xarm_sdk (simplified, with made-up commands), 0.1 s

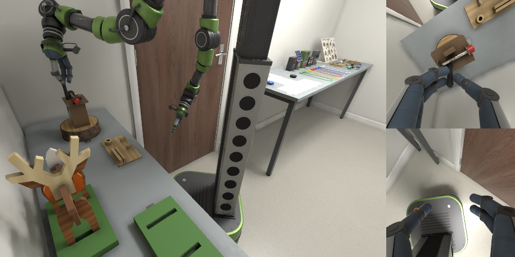R 230 -201 651, 32 5 -95, -7 -99 -7, 70, tips 0 -44 145, 12 43 146, -12 43 146. L 614 151 1043, 0 0 -100, -17 99 0, 8, tips 0 13 145, 12 -11 147, -12 -13 147. Base. Camera 49 871 1312, 5 -85 -52, -99 -9 5
right.set_servo_cartesian([230.4, -201.4, 651.3, -175.6, -18.3, -5.4])
right.set_gripper_position(469)
right.move_thumb(0.0, -43.9, 145.2)
right.move_index(11.5, 42.8, 146.3)
right.move_middle(-11.5, 43.0, 146.1)
left.set_servo_cartesian([613.7, 151.4, 1042.9, -179.7, -0.1, -170.2])
left.set_gripper_position(55)
left.move_thumb(0.0, 13.2, 145.3)
left.move_index(11.5, -11.3, 146.5)
left.move_middle(-11.5, -12.7, 146.9)
base.move(0.0, 0.0, 0.0)

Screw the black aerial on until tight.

right.set_servo_cartesian([230.4, -201.3, 651.4, -175.6, -18.3, -5.4])
right.set_gripper_position(475)
right.move_thumb(0.0, -44.1, 145.2)
right.move_index(11.5, 43.1, 146.3)
right.move_middle(-11.5, 42.7, 146.1)
left.set_servo_cartesian([613.8, 152.9, 1042.2, -179.8, -0.2, -170.7])
left.set_gripper_position(17)
left.move_thumb(0.0, 9.2, 145.3)
left.move_index(11.5, -6.3, 146.5)
left.move_middle(-11.5, -14.5, 146.6)
base.move(0.0, -0.1, 0.0)
